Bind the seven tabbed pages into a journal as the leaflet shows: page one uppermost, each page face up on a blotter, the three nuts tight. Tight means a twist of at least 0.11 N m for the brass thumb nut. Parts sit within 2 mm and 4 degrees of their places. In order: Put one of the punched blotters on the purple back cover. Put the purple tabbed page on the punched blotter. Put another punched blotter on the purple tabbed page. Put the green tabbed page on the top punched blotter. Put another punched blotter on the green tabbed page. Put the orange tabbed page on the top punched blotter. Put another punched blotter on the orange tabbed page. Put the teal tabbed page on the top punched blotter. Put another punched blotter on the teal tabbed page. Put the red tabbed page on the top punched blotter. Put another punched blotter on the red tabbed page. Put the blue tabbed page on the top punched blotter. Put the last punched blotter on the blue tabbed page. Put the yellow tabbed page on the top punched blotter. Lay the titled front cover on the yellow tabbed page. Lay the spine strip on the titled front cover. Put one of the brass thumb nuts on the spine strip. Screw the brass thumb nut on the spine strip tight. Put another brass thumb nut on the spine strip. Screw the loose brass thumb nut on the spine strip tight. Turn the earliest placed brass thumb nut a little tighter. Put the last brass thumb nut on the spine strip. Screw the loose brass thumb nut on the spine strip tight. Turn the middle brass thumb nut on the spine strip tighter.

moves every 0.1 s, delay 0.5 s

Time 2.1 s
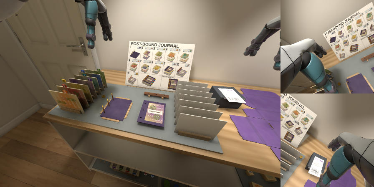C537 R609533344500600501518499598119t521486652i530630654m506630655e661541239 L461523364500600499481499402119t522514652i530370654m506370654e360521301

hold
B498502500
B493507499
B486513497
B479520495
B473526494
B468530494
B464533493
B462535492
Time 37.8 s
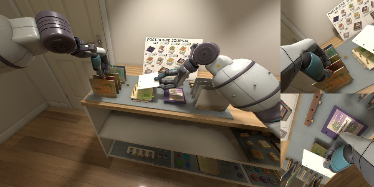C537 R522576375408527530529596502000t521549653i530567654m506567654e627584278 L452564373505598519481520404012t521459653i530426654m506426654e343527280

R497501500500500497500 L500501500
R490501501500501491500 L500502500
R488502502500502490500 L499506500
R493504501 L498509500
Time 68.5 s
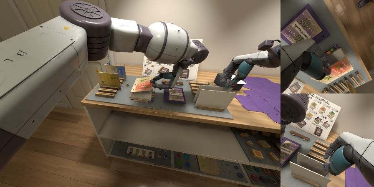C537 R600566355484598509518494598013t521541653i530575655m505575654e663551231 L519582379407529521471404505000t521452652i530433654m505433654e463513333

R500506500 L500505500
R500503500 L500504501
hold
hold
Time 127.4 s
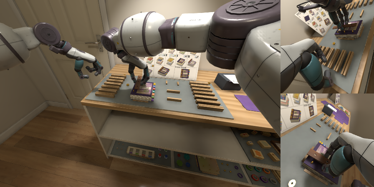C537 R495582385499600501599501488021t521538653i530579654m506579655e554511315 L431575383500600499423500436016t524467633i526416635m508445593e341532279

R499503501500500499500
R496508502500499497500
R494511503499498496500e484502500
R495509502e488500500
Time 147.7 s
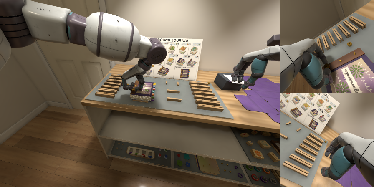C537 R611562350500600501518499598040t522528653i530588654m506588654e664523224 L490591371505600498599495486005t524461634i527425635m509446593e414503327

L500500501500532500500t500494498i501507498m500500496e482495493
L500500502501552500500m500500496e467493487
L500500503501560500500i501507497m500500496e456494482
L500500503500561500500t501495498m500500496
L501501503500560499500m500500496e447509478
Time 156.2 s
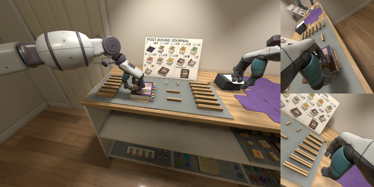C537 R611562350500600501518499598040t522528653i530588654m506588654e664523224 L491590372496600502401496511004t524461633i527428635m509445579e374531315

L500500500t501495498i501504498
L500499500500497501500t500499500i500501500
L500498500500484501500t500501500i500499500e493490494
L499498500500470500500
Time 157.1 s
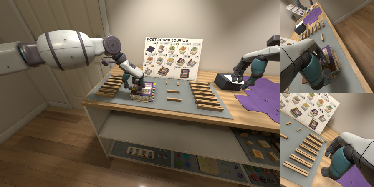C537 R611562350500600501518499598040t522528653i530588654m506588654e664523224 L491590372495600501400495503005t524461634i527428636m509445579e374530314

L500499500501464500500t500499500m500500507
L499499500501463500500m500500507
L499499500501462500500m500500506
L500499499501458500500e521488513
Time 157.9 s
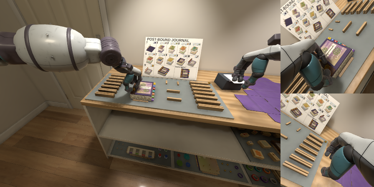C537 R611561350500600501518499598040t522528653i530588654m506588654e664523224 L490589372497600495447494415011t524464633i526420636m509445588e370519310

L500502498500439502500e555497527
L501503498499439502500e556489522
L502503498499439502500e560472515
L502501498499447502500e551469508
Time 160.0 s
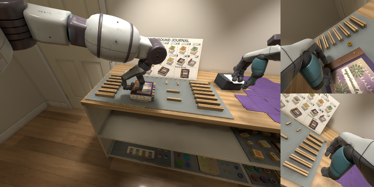C537 R611561350500600501518499598040t522528653i530588654m506588654e664523224 L490591370505600498599495486005t524461632i527426635m509446591e413505328

L501500503501560499500e446504476
L501500503500558499500i501507497m500500496
L501500502500553499500e454515478
L501500502500549499500
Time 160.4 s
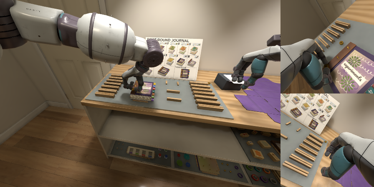C537 R611562350500600501518499598040t522528653i530588654m506588654e664523224 L490591371503600496585495448003t524460632i527426635m509446586e406503325

L502500502500544498500m500498499e469513483
L502500502500539498500
L502500501500536498500
L502500501499535498500e488509494
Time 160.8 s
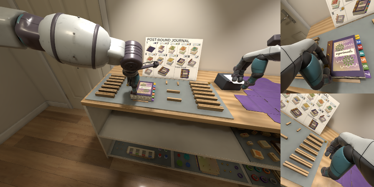C537 R611561350500600501518499598040t522528653i530588654m506588654e664523224 L490591372499600494515495401003t524460633i527426635m509446581e386505316

L502500501499534499500
L502500500499533499500e495520502
L502501500499532499500e495538506
Re500500500 L501501500499533500500e500542509
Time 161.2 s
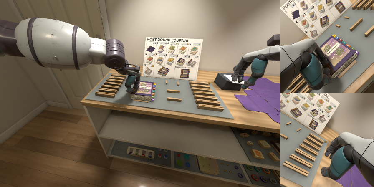C537 R611561350500600501518499598040t522528653i530588654m506588654e664523224 L490590373495600496452495413004t524461633i527427635m509445579e374509310

L501501499499536500500
L502501499499538500500
L502501499498534500500
L501500499498520500500
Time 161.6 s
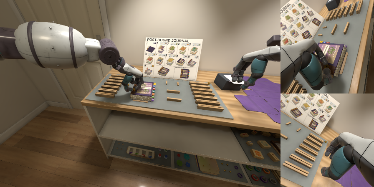C537 R611562350500600501518499598040t522528653i530588654m506588654e664523224 L490591373495600499416495447005t524461633i527428635m509444579e370515309

hold
hold
hold
hold
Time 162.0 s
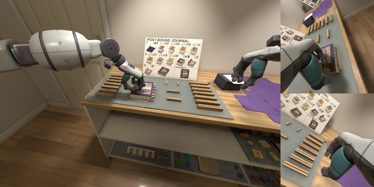C537 R611562350500600501518499598040t522528653i530588654m506588654e664523224 L491591373495600502400495495005t525461633i527427635m509444579e372529313

Lt500495498i500504498
L500499500500497500500t500499500i500501500
L500498500500484500500t500501500i500499500e492488493
L499497500500470500500
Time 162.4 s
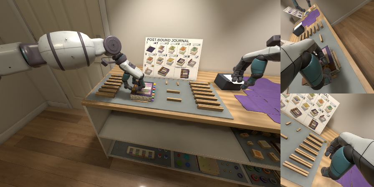C537 R611562350500600501518499598040t522528653i530588654m506588654e664523224 L491591372496600502401495513005t525461633i527427635m509444579e375532315

L499496500500464500500t500501500i500498500
L499497500501463499500t500502500
L499499501501464499500t500504500i499494500m500501506e492481490
L499500500501464499500t500503500m500500507
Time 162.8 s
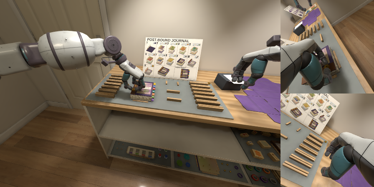C537 R611562350500600501518499598040t522528653i530588654m506588654e664523224 L491591372495600501400495509005t524461633i527427635m509444579e375532315

L499499500501464500500t500501500m500500507
L499500499501464500500i500498500m500500507
L500499500501463500500t500499500m500501506
L499500500501462500500m500501505
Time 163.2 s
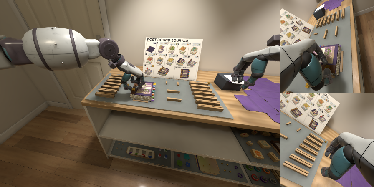C537 R611562350500600501518499598040t522528653i530588654m506588654e664523224 L491590373495600498409495459007t524462633i527425635m509444579e370525311

L499500500501458501500
L499500499500455501500e530488518
L500500499500451501500
L500500498500446501500e547487525
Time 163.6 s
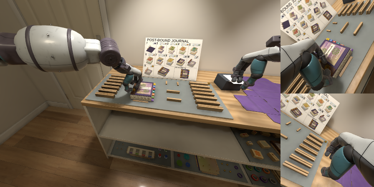C537 R611562350500600501518499598040t522528653i530588654m506588654e664524224 L490590372497600496442495419011t524464633i526420635m509445589e369519309

L500502498500442502500
L500502498500440502500e556494526
L501504498499439502500m500500501e558488522
L502503498499438502500e559477516
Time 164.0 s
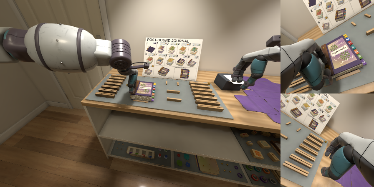C537 R611562350500600501518499598040t522528653i530588654m506588654e664523224 L490590372501600494499494400011t524464633i526420635m509446592e377516314

L502501498499447503500e552471509
L501500499500470503500
hold
L499500500499499501500
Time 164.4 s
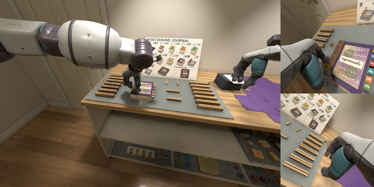C537 R611561350500600501518499598040t522528653i530588654m506588654e664523224 L489590371506600496574493433011t524464633i526420635m509446592e395513323

hold
hold
Lt500498500i500503500
Lt500496500i500505500
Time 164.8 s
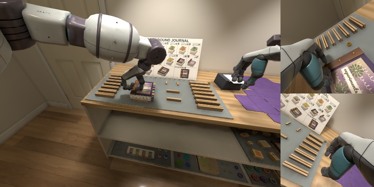C537 R611562350500600501518499598040t522528653i530588654m506588654e663523224 L490591371505600500599495486011t524464633i526420635m509446593e412505328

Lt500496500
Lt500497500i501505500
Lt500502500i501505500
Lt500501500i500501500
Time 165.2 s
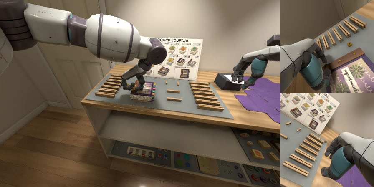C537 R611562350500600501518499598040t522528653i530588654m506588654e664523224 L490591371504600499599495486011t524464633i526420635m509446593e413505328

Lt500498498i500502498m500500498
Lt501494497i501504497m500501496
L501501500500509500500t501493497i501505497e495495497
L500500501500532500500m500500496
L499500502500552500500i501507498m500500496e466491486
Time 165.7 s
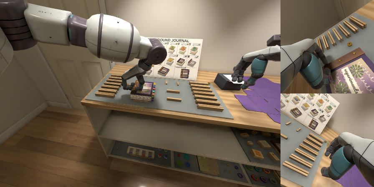C537 R611562350500600501518499598040t522528653i530588654m506588654e664523224 L490591371504600499599495486005t524461634i527425636m509446593e413505328

L499500503500560499500m500500496
L500500503501561499500m500500496e449500479
L501500503501560499500t501494498m500500496
L502500503501558499500e448510476
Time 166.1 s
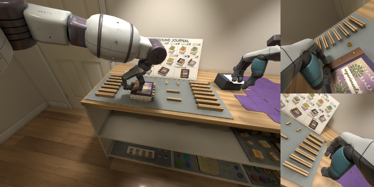C537 R611562350500600501518499598040t522528653i530588654m506588654e664523224 L490591371504600498598495482003t524460632i527426635m509447590e413504327

L502501503500554499500i501506497m500500496
L502500503500550499500e461515480
L501500502500544498500
L501500502500539498500m500498498e477511487
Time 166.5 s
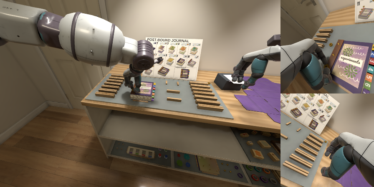C537 R611562350500600501518499598040t522528653i530588654m506588654e664523224 L489591372501600495555495417003t524460632i527427635m509446585e397502321

L502500502500536498500
L502500501500535499500
L502501501499534499500
L502501501499533499500e494528503
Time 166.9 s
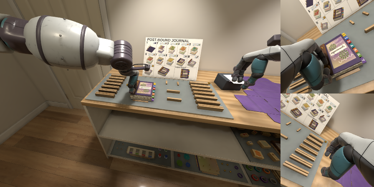C537 R611561350500600501518499598040t522528653i530588654m506588654e664523224 L490591372496600495479494402004t523461633i527427635m509446580e379507313

L501501501499533499500e496540507
L501501500499534499500
L501501500499536500500
L502501500499537500500
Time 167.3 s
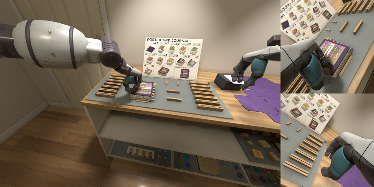C537 R611562350500600501518499598040t522528653i530588654m506588654e664523224 L490591373495600498431495428005t524461633i527428635m509444579e371512309

L502501500498533500500
L501500500498520500500
hold
hold
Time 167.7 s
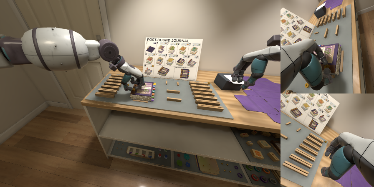C537 R611562350500600501518499598040t522528653i530588654m506588654e664523224 L491591373495600500405495469005t525461633i527428635m509444578e370524311

Lt500494498i501505498
L500499500499497500500t500497499i500502499
L500498500500484500500t500501500i500499500e492489493
L499497501500470500500
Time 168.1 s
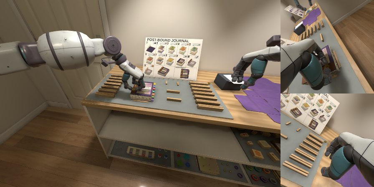C537 R611562350500600501518499598040t522528653i530588654m506588654e664523224 L491591373495600502401495512005t525461633i527427635m509444578e375531315

L499496500500463500500t500501500
L499497499500463499500t500502500i500497500m500500502e488481487
L499499500501464499500t500504500i499493500m500501507
L499500500501465500500t500503500i499494500
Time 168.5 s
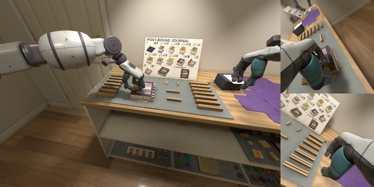C537 R611562350500600501518499598040t522528653i530588654m506588654e664523224 L491591373495600501401495511005t525461633i527427635m509444578e375531315

L499499500501465500500t499501500m500500507
L499499500501463500500m500500507
L499500499501462500500m500500507
L500500499501462500500
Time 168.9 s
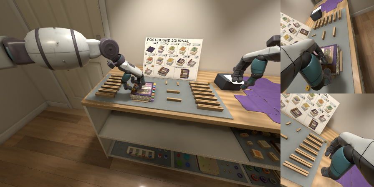C537 R611562350500600501518499598040t522528653i530588654m506588654e664523224 L491589373495600498407494465006t525462633i527426635m509444579e370524311

L500500499501459500500
L499500499500455501500e527489517
L499500499500451501500
L500501498500446502500e546486525
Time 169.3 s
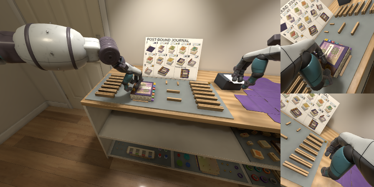C537 R611561350500600501518499598040t522528653i530588654m506588654e664523224 L490589373496600496436494423011t524464633i526420635m509445588e369518309

L501502498500442502500
L501502498500440502500e557495527
L501504498499439502500e556493523
L501504498499438502500e558478516
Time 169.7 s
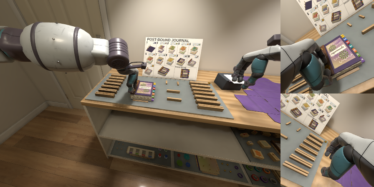C537 R611561350500600501518499598040t522528653i530588654m506588654e664523224 L490589372500600494490494401011t524464633i526420635m509445592e377515313

L502503498499447503500e552469508
L502499499499470503500
Le514491501
hold
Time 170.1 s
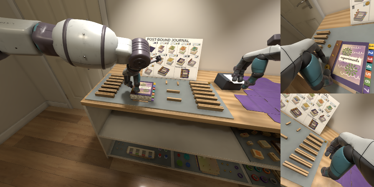C537 R611562350500600501518499598040t522528653i530588654m506588654e664523224 L489590371505600496566493425011t524464633i526420635m509445592e395512323

L499500500500500500500
hold
hold
Lt500498500i500503500
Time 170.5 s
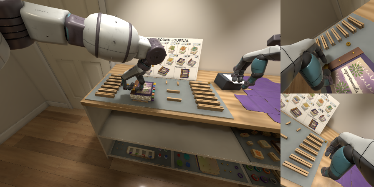C537 R611562350500600501518500598040t522528653i530588654m506588654e663523224 L490591371505600499599495485011t524464633i526420635m509445592e412504327

Lt500495500i500505500
hold
Li500505500
Lt500503500i500505500
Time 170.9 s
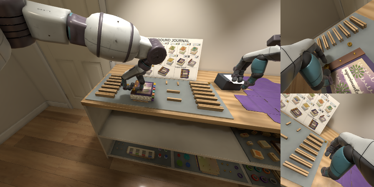C537 R611562350500600501518499598040t522528653i530588654m506588654e664523224 L490591371505600499599495486011t524464633i526420635m509445592e414503327

Lt500501499i500501499
Lt501498498i501502498m500501498
Lt501494498i501504497m500501496
L500500500500509500500t501494498i501505497
